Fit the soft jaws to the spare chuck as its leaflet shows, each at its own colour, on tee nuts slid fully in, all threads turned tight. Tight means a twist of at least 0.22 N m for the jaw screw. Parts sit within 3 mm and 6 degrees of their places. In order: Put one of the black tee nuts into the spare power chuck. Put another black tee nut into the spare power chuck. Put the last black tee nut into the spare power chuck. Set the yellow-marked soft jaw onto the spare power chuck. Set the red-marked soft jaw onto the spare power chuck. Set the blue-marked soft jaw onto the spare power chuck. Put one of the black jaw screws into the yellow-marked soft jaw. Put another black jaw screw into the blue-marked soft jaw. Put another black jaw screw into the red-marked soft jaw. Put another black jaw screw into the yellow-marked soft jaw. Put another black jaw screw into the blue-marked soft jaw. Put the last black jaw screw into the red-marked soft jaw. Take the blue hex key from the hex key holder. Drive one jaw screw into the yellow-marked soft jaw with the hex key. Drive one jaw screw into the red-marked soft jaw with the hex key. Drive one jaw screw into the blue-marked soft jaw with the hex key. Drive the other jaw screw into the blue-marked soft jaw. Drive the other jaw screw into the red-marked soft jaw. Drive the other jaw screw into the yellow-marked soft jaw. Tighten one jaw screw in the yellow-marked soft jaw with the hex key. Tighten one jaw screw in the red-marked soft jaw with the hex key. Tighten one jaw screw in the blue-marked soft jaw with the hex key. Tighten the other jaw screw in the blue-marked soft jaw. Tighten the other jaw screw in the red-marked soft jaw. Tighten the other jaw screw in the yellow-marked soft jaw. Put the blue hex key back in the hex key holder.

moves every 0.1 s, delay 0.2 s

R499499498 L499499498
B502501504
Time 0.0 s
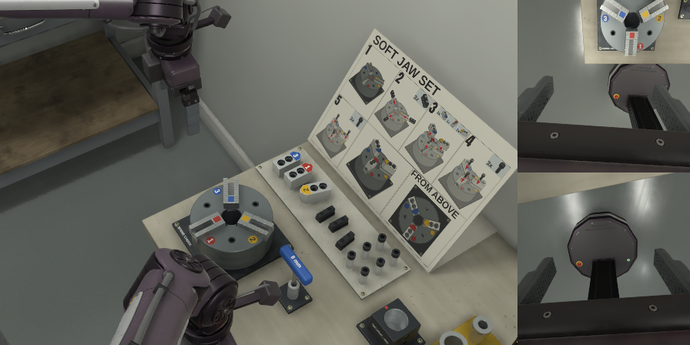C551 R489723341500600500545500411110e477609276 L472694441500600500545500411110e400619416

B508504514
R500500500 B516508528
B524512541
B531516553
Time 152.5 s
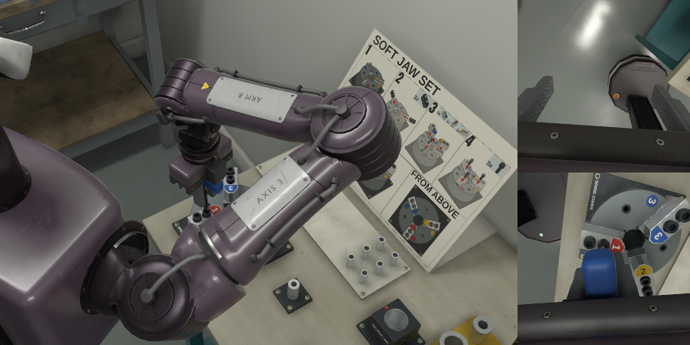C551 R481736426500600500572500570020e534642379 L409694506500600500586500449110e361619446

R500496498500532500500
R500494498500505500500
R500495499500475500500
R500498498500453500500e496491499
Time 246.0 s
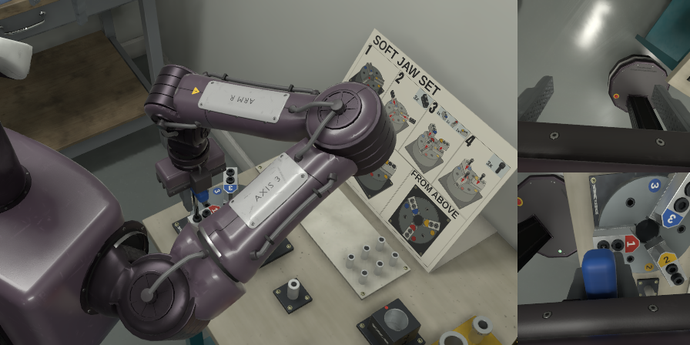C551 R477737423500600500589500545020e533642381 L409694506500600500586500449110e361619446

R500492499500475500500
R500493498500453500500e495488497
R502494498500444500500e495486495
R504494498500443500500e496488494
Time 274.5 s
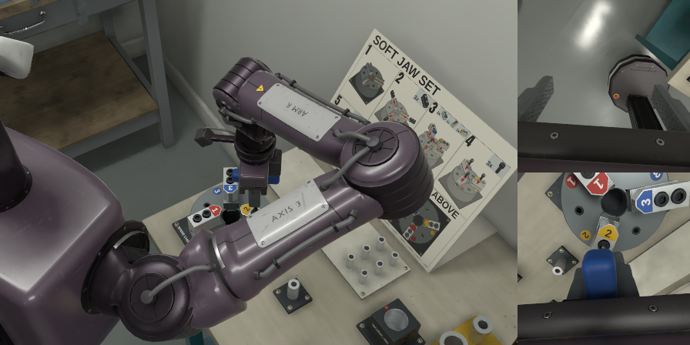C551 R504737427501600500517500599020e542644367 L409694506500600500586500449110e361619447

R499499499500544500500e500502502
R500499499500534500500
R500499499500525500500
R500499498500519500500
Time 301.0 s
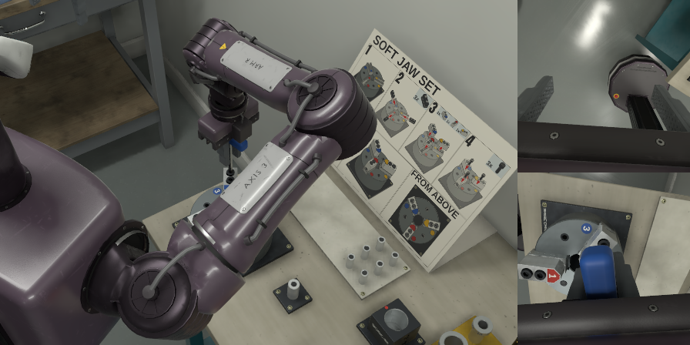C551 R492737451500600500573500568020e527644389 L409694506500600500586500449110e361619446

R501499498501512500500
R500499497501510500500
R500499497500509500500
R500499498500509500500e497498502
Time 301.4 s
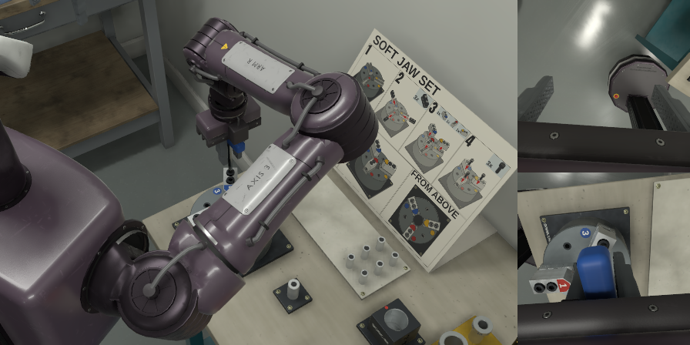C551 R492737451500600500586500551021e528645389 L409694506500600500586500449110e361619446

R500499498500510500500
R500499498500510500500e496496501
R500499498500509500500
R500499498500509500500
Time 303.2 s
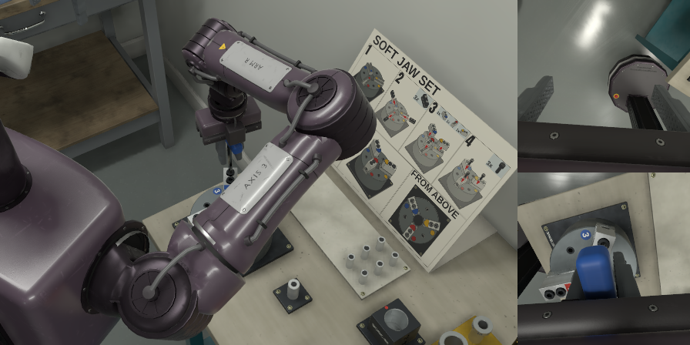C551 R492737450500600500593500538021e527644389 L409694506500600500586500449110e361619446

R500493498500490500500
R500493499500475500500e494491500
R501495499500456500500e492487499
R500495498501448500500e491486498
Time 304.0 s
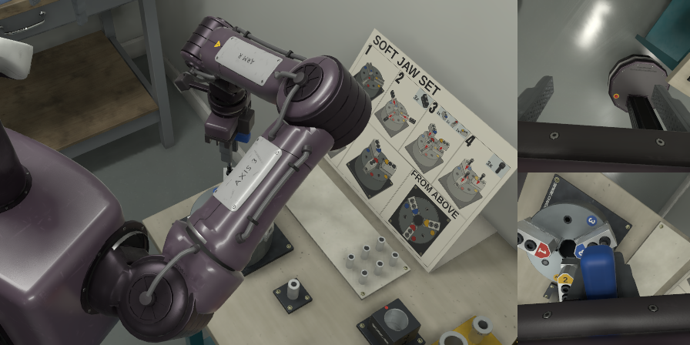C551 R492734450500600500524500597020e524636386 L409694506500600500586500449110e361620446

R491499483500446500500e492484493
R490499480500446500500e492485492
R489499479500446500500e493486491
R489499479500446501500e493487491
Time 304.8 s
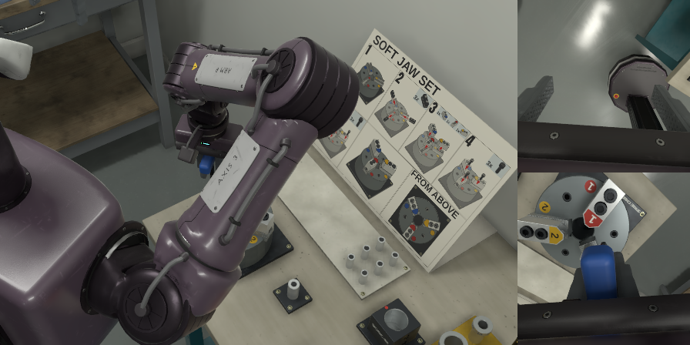C551 R484733436500600500401500515020e518623379 L409694506500600500586500449110e361619446

R490499481500446500500e492491493
R492499484500446500500e499497496
R494499487500446500500
R497500490499446500500e502500499
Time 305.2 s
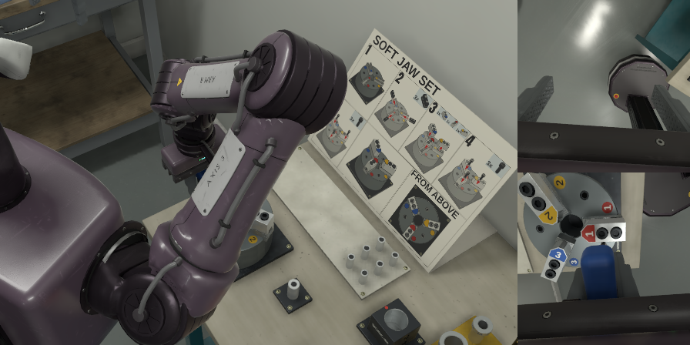C551 R479733427500600501423501436020e513618375 L409694506500600500586500449110e361620446

R498500493499446500500e501501500
R499500496500447500500e501501501
R500500497500446500500e500501502
R500501497500445500500
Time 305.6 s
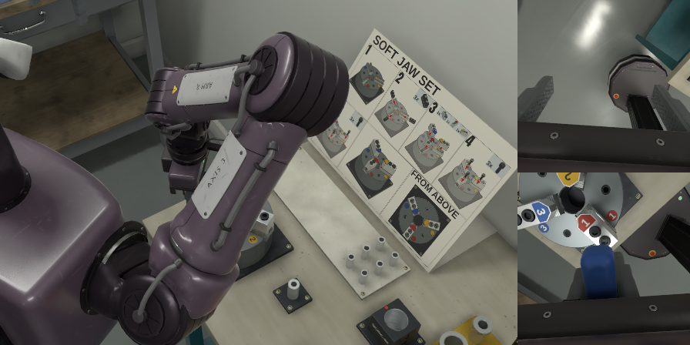C551 R477733423500600500495500400020e514617373 L409694506500600500586500449110e361620446

R501501498500449500500
R501500498500469500500
R500499499500490500500
hold
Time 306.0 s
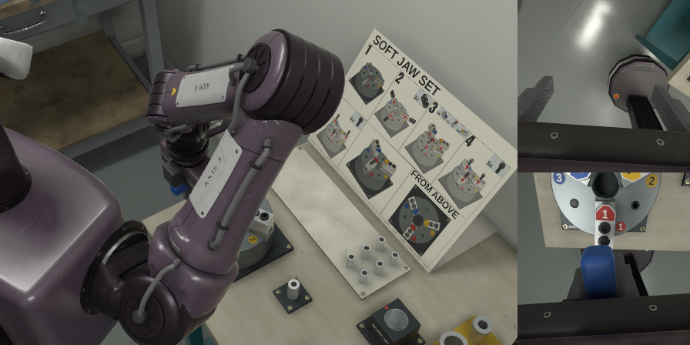C551 R477734423500600500570500428020e512616373 L409694506500600500586500449110e361619446

hold
hold
hold
hold
hold
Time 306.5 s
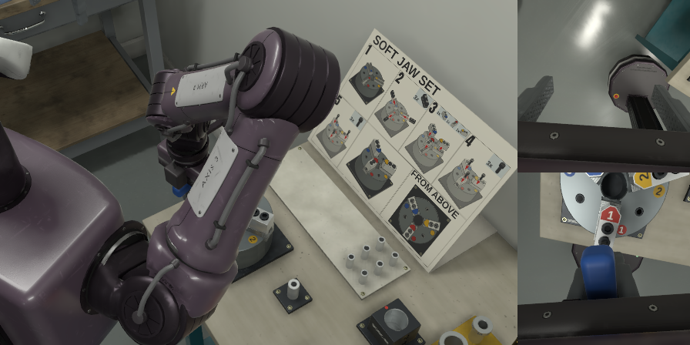C551 R477734423500600500576500435020e511616373 L409694506500600500586500449110e361619446

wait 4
R501501498501499500500
R502503498
R501504498
R500505498500500500500
hold
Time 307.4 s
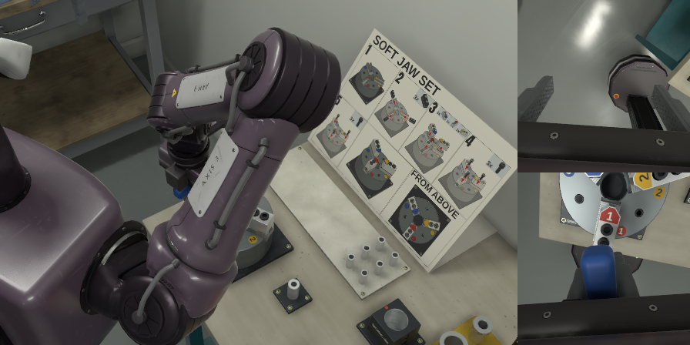C551 R477735423500600501576500435020e512616373 L409694506500600500586500449110e361619446

hold
hold
hold
hold
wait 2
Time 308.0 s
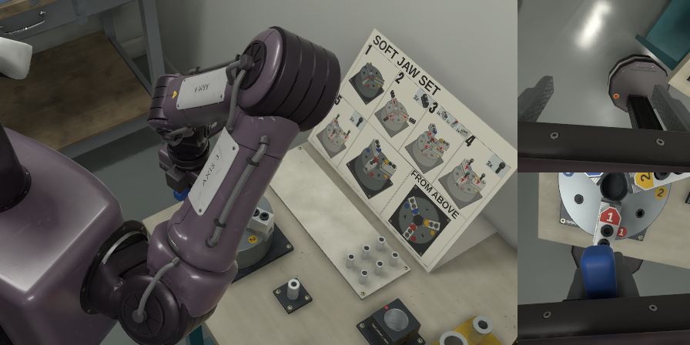C551 R477736423500600501576500435020e512616375 L409694506500600500586500449110e361619446

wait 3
R500500499500524500500
R500500499499548500500e509509505
R501500499500556500500
R501500499500556500500
R501500499500556500500e511510504
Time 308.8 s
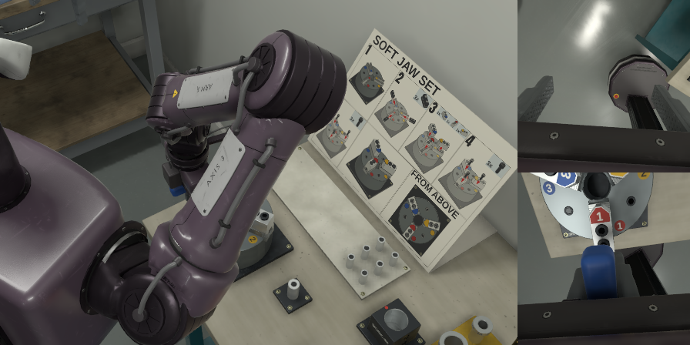C551 R477736423500600500539500408020e514618375 L409694506500600500586500449110e361619446

R501499499500556500500
R501499499501557500500
R501499499501557500500e509510504
R501500499500556500500
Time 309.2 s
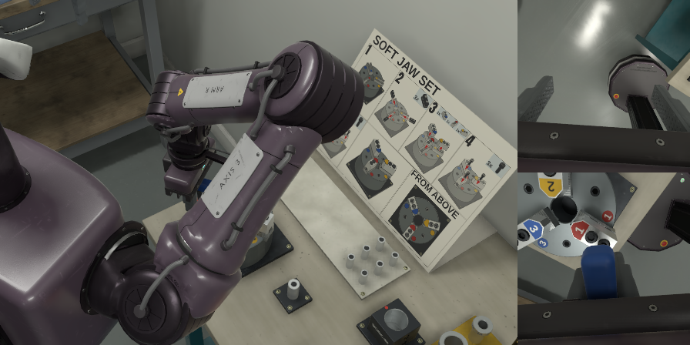C551 R477737423500600500455500411020e519623377 L409694506500600500586500449110e361620446

R501500499500556500500
R502500499500556500500e508510503
R502499499500556500500
R502499499500557499500
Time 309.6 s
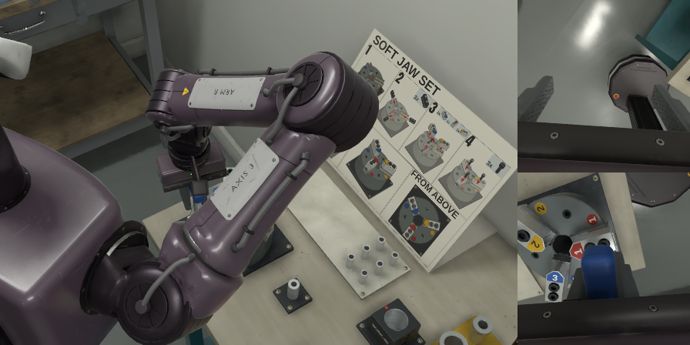C551 R477737423500600500403500477020e524628378 L409694506500600500586500449110e361619446

R501500498500556499500e506510503
R501500498500556500500
R501500498501556500500e506510502
R501499498500556500500
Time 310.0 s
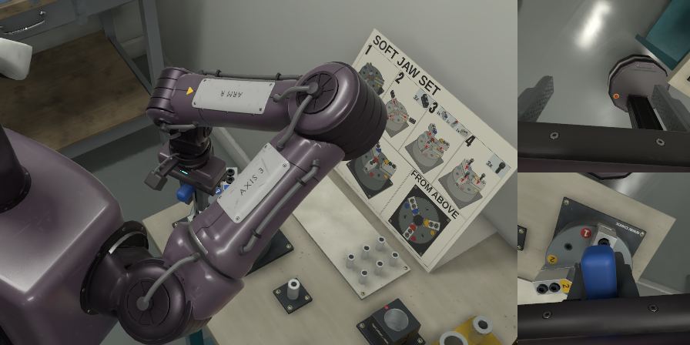C551 R478737423500600500420500560020e527632379 L409694506500600500586500449110e361620446

R501499498500555500500
R501500498500547499500e503507503
R501500498500538499500
R501500498500530500500
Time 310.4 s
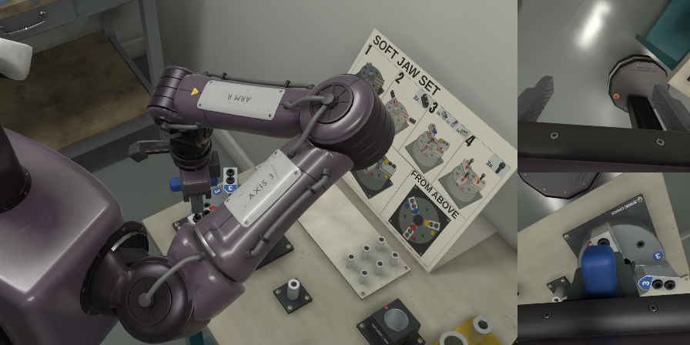C551 R478737423500600500491500600020e531637379 L409694506500600500586500449110e361620446

R501499498500525500500
R501499498500523500500
R500499498500523500500e500501502
R500500498500523500500
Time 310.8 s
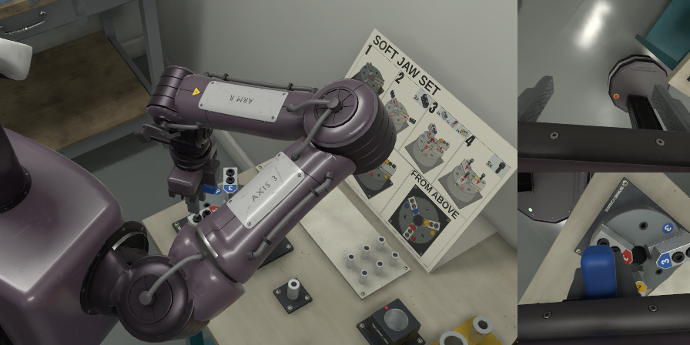C551 R478737423500600500534500594020e532639379 L409694506500600500586500449110e361620446

R500500498500523500500
R500499498500518500500
R500499498500512500500
R500499498500510500500
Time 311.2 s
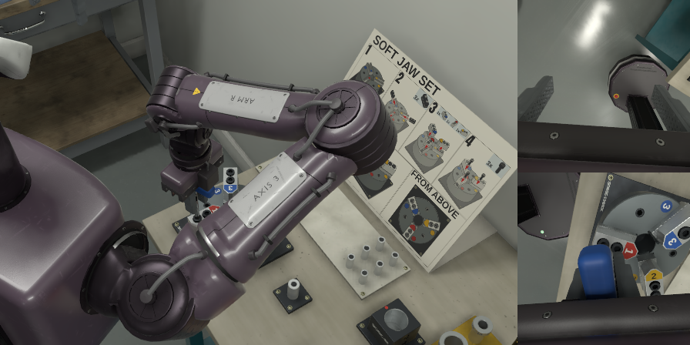C551 R478737423500600500562500579021e532640380 L409694506500600500586500449110e361619446

R500499498500509500500
R500499498501510500500
R500499498501510500500
R500499498500509500500
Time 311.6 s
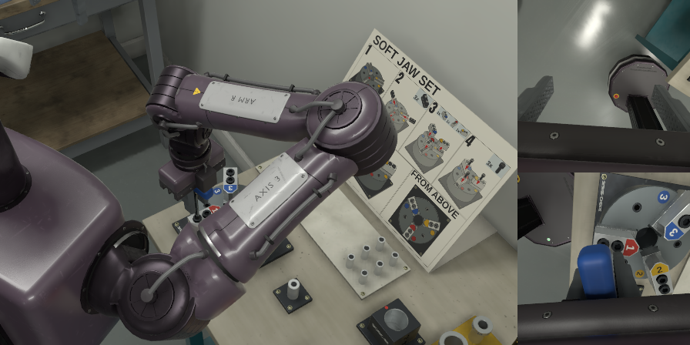C551 R478737423500600500571500570021e533641380 L409694506500600500586500449110e361619446

R500499498500509500500
R500499498500510500500
R500499498500510500500
R500499498500510501500
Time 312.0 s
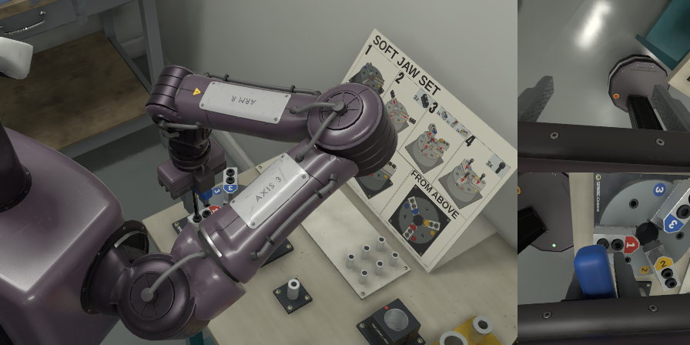C551 R478737423501600500579500561022e533642380 L409694506500600500586500449110e361619446

R500499498501509501500e500499498
R501499498501506500500
hold
R501499498500503500500
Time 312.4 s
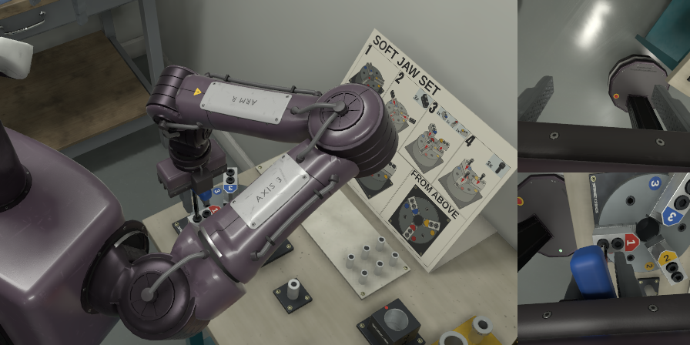C551 R478737423500600500585500553023e533642380 L409694506500600500586500449110e361619446

hold
hold
hold
hold
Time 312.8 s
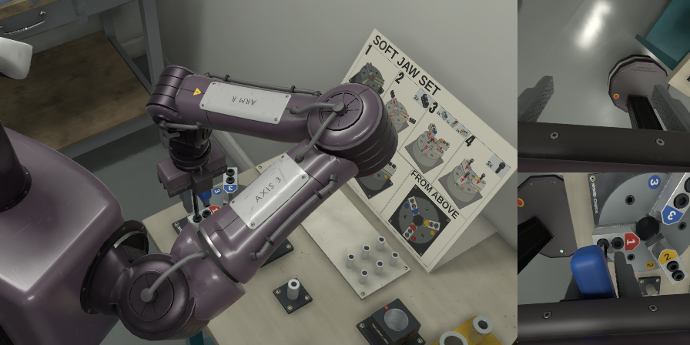C551 R478737423500600500586500552023e533642380 L409694506500600500586500449110e361619446

hold
hold
R500499498500499500500
R500499498500488500500
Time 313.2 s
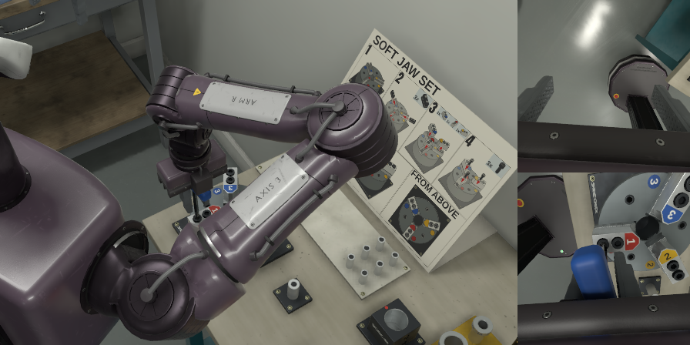C551 R478737423500600500586500551023e533642380 L409694506500600500586500449110e361619446

R500499499500478500500
R500496499501483500500
R500494499501489500500
R500494499500474500500
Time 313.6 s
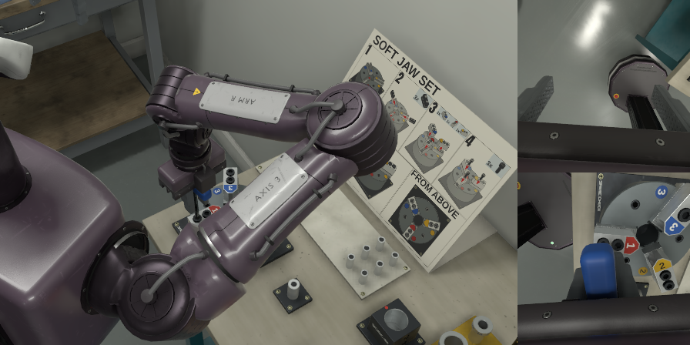C551 R478737423500600500573500569020e533641380 L409694506500600500586500449110e361619446

R501495499500454500500e496490497
R503495500500444500500e495488495
R506495500500443500500e497489493
R511497500500443500500e499491491
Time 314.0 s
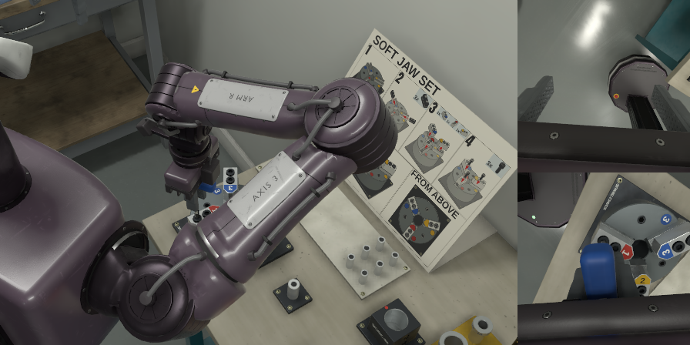C551 R478734423500600500530500595020e532638379 L409694506500600500586500449110e361619446

R517499500500443500500e501492489
R523499500500443500500e503494487
R528499500500443500500e505494485
R530499500500444500500e504494484
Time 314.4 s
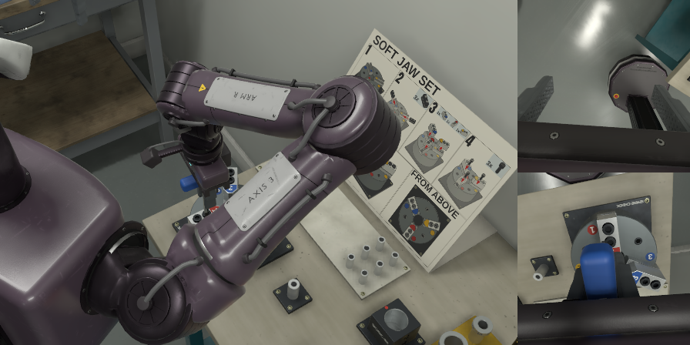C551 R484734424500600500445500584020e531634375 L409694506500600500586500449110e361620446

R532499500501445500500e503494484
R531499500501445500500e502494486
R529499500500444499500e500494489
R524499500500443499500e497494492
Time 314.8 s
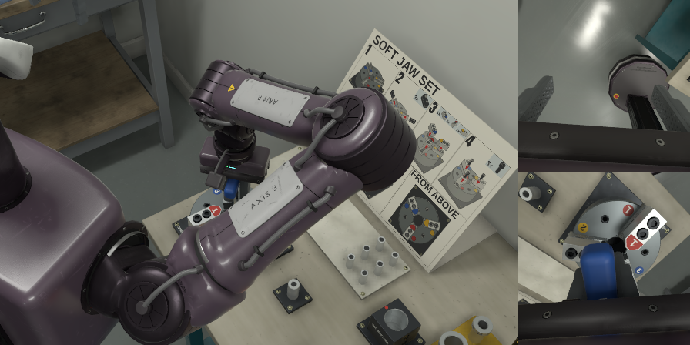C551 R498733424500600500401500513020e533631367 L409694506500600500586500449110e361619446

R518499499500443500500
R511499498500443500500e508507497
R507499498500443500500e519524500
R504500498500443500500e515522501
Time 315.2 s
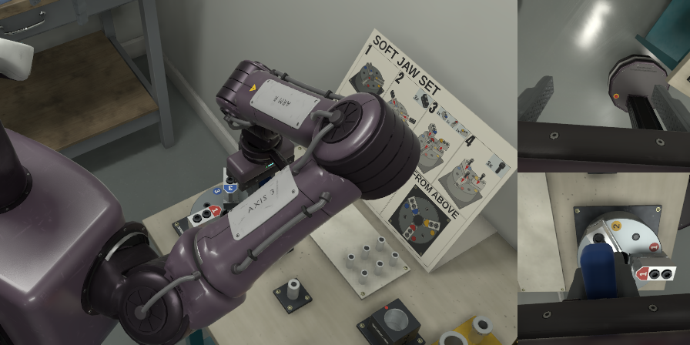C551 R507733424500600500426500433020e533628362 L409694506500600500586500449110e361620446

R502501498500443499500e508514502
R500501498500443499500
R499501497500446500500
R499500498500465500500
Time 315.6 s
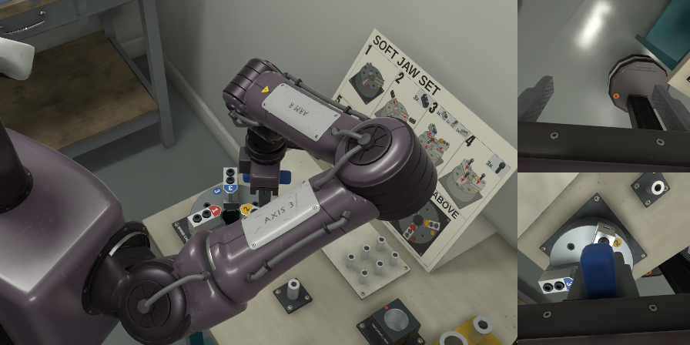C551 R509734424500600500505500400020e539636361 L410694506500600500586500449110e361620446

R499500498500487500500
R500499499
R500499499
R500499499500500500500
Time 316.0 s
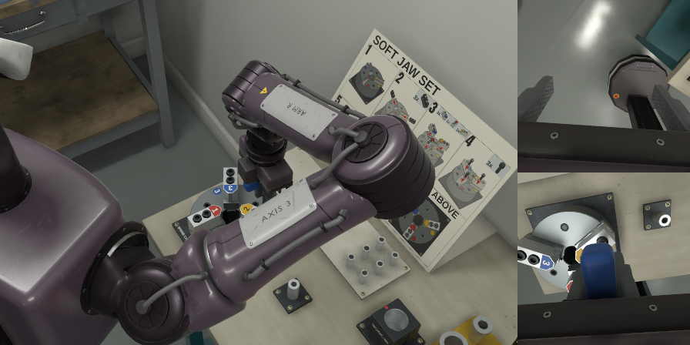C551 R509734424500600500546500411020e538635361 L409694506500600500586500449110e361619446

hold
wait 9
R499500499
R499502499
R499504499500499500500
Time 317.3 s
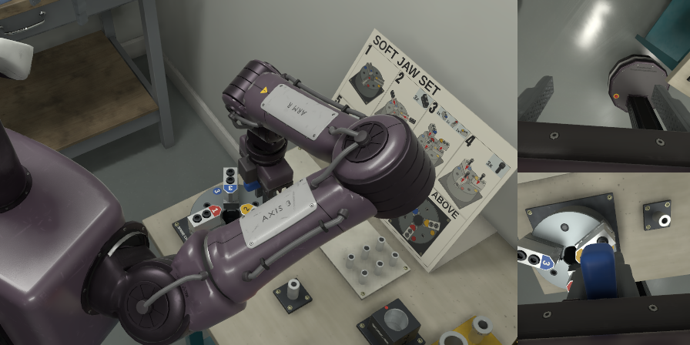C551 R509734424500600500546500411020e538635361 L409694506500600500586500449110e361619446

R499505499
R500503498
R500501498
hold
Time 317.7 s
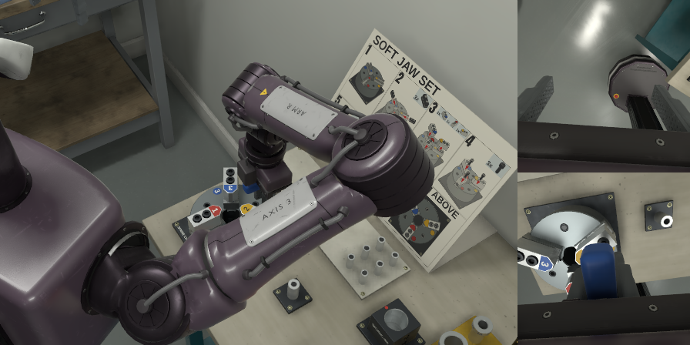C551 R508736424500600500547500411020e538636362 L409694506500600500586500449110e361619446

hold
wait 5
R500499499500524500500
R500499500500549500500
R500499500500556500500
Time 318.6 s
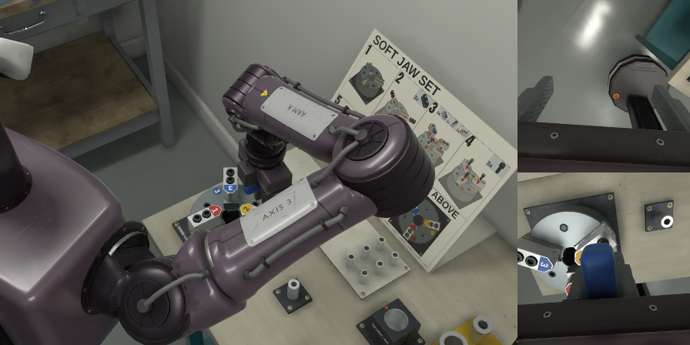C551 R508736424500600500542500409020e539636362 L409694506500600500586500449110e361619446

R500500500500556500500
R500500500500557500500e503507503
R501499500500557500500
R501499499500556500500
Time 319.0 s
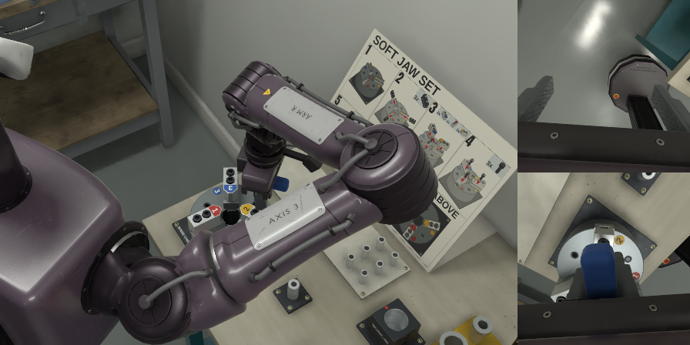C551 R508736425500600500459500409020e541641363 L409694506500600500586500449110e361619446

R501499499500556499500e503507503
R501500499500556499500
R501500499500557500500
R501500498501557500500e499499500
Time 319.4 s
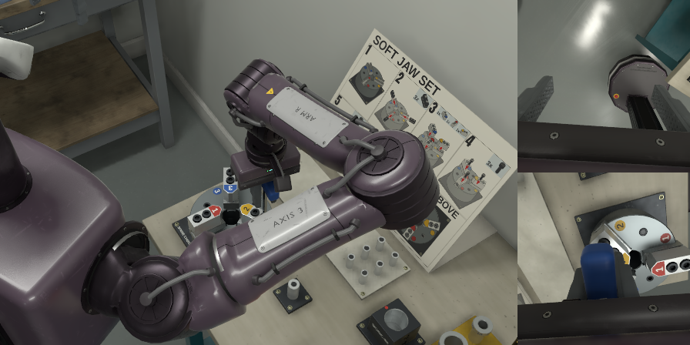C551 R509736425500600500404500472020e542644363 L409694506500600500586500449110e361619446

R501500498501556500500e497494500
R501499498500556500500
R501499498500556500500e500503503
R500499498500557500500e498496502
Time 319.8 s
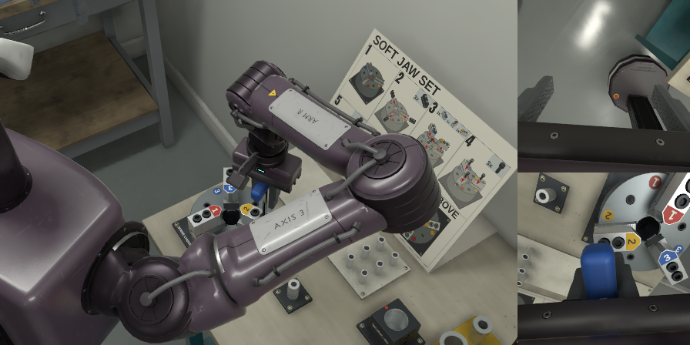C551 R509737425500600500417500556020e543644362 L409694506500600500586500449110e361620446

R500499497500557500500
R500499497500556500500e501505502
R500499497500554500500e499500502
R500499498499547500500e497495502
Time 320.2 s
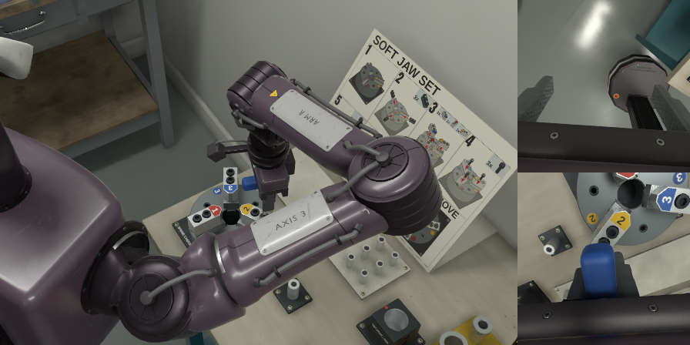C551 R510737424500600500489500599020e544645362 L409694506500600500586500449110e361619446

R499499498500538500500
R499499498500530499500
R499499498500524500500
R500499498500523501500e501501500
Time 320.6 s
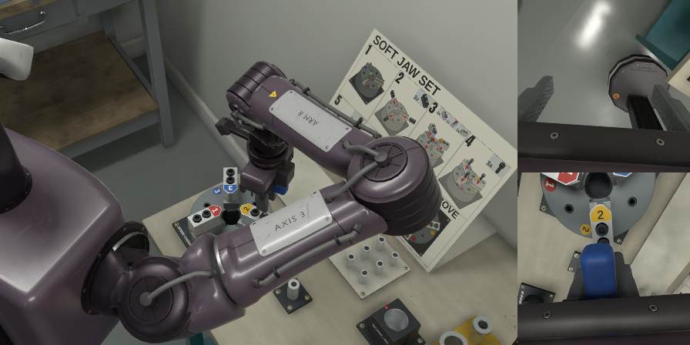C551 R509737424501600500553500585020e543645362 L409694506500600500586500449110e361620446

R500499498500523500500
R499499498500523500500e499499502
R499499498500523500500e497494502
R499499498500518500500
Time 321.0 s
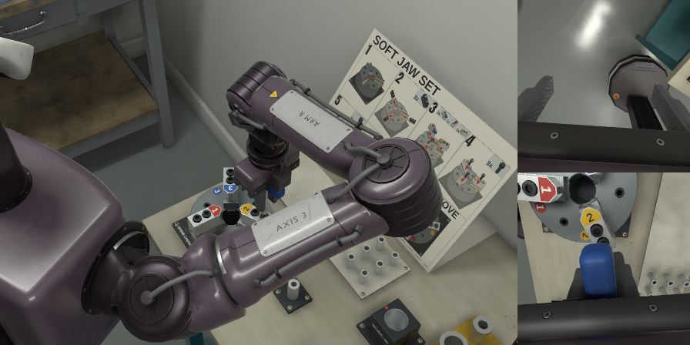C551 R509737424500600500578500562020e544646362 L409694506500600500586500449110e361619446

R500499498500512500500
R500499499500510500500
R499499499500510500500
R499499498500510500500e499499501
